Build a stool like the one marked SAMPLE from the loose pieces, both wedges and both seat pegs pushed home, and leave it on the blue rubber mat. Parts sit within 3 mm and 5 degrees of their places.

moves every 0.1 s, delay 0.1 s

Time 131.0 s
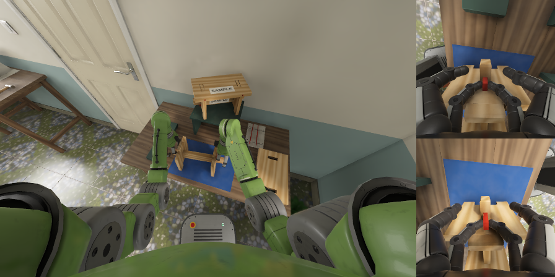C556 R523674339495600500481499402086t518449647i518551646m482511646r482490646e548620266 L456678353505600498519501598056t518536636i518464636m482489647r482510647e454638280

R500503499
R501504499
R501503499
hold
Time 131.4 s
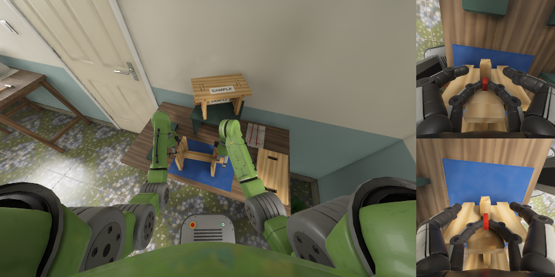C556 R524675339495600500481500402086t518449647i518551646m482511646r482490647e549621265 L456678352505600498519501598056t518536636i518464636m482489647r482510647e454638280

hold
R500500499
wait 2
R501500499
R501501499
R501503499
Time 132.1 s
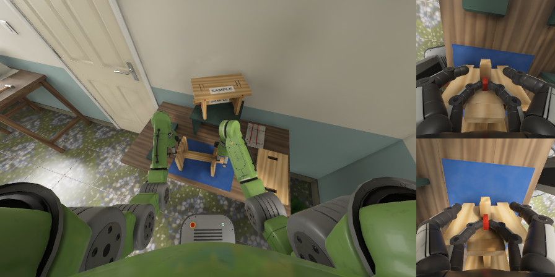C556 R524676339495600500481500402086t518449647i518551646m482511647r482490647e549621265 L456678353505600498519501598056t518536636i518464636m482489647r482510647e454638280

R500504499 L501499499
R501504499
R501504499
R501504499
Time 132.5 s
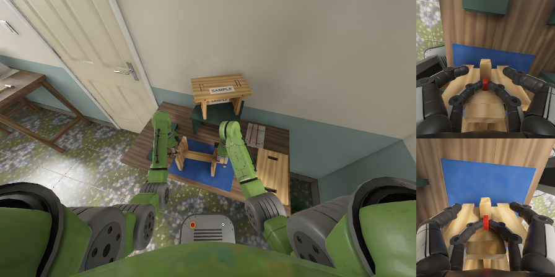C556 R524677339495600501481500402086t518449647i518551646m482511646r482490646e549622265 L456678353505600498519501598056t518536636i518464636m482489647r482510647e454638280

R500503499
hold
hold
R500503499 L500500499
hold
